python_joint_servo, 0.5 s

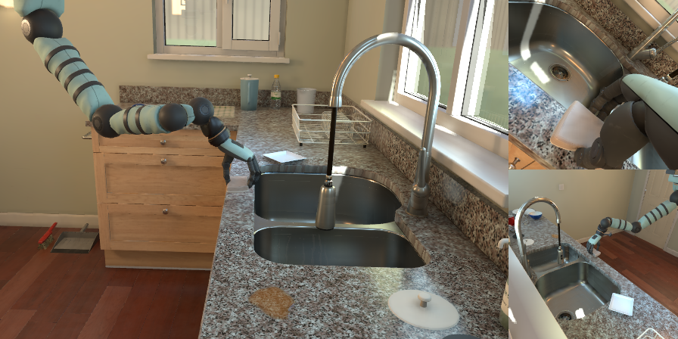R joints 32 42 66 -63 -65 28, 623 -209 975, 0 1 -100, 99 11 0, 46, tips 15 14 125, 23 75 125, 5 75 126, -13 71 122, -33 69 110. Torso joints 416. Base. Camera 661 -1437 1394, 0 96 -30, 100 1 3
arm.servo_j([0.559, 0.739, 1.152, -1.091, -1.131, 0.490])
arm.gripper.move(0.046)
arm.move_thumb(0.015, 0.014, 0.125)
arm.move_index(0.023, 0.075, 0.125)
arm.move_middle(0.005, 0.075, 0.126)
arm.move_ring(-0.013, 0.071, 0.122)
arm.move_little(-0.033, 0.069, 0.110)
torso.move(0.416)
base.move(0.000, 0.000, 0.000)

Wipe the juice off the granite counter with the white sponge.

arm.servo_j([0.560, 0.740, 1.151, -1.092, -1.131, 0.490])
arm.gripper.move(0.030)
arm.move_thumb(0.015, 0.019, 0.124)
arm.move_index(0.023, 0.072, 0.125)
arm.move_middle(0.005, 0.074, 0.125)
arm.move_ring(-0.013, 0.069, 0.121)
arm.move_little(-0.032, 0.069, 0.110)
base.move(0.008, -0.100, 0.001)
